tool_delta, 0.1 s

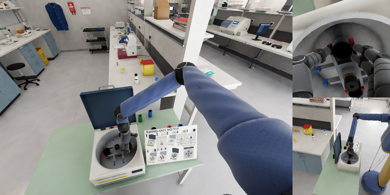R -143 875 455, 2 100 -1, -11 0 -99, 55, tips 0 -40 177, 15 39 178, -15 38 178. Base. Head -11 40. Camera 1020, 0 65 76, 100 0 0

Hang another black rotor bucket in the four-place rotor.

R500500496500500500501i500500500m500500500 B500500500 E501500
